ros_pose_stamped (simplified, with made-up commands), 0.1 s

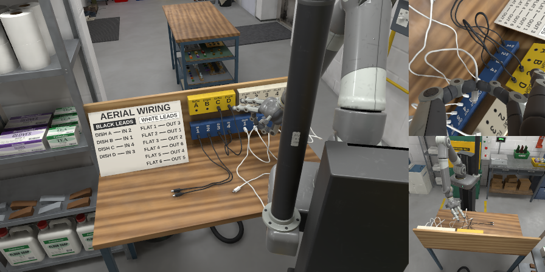R 516 241 211, 33 51 -80, 33 73 60, 0, tips 0 -14 158, 30 115 165, 0 9 161, -30 116 164. Base. Camera -557 218 944, 78 18 -59, 20 -98 -4
pose: {position: {x: 0.5162, y: 0.2412, z: 0.2110}, orientation: {x: 0.213, y: 0.924, z: 0.299, w: 0.110}}
gripper: {position: 0.0000}
thumb: {thumb_x: 0.0000, thumb_y: -0.0143, thumb_z: 0.1585}
index: {index_x: 0.0303, index_y: 0.1149, index_z: 0.1647}
middle: {middle_x: 0.0000, middle_y: 0.0086, middle_z: 0.1613}
ring: {ring_x: -0.0303, ring_y: 0.1160, ring_z: 0.1640}
base: {forward: 0.0000, left: 0.0000, turn_left: 0.000}

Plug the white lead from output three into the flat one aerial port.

pose: {position: {x: 0.5280, y: 0.2462, z: 0.2146}, orientation: {x: 0.140, y: 0.928, z: 0.333, w: 0.088}}
thumb: {thumb_x: 0.0000, thumb_y: -0.0102, thumb_z: 0.1564}
index: {index_x: 0.0303, index_y: 0.1145, index_z: 0.1653}
middle: {middle_x: 0.0000, middle_y: 0.0022, middle_z: 0.1578}
ring: {ring_x: -0.0303, ring_y: 0.1153, ring_z: 0.1641}
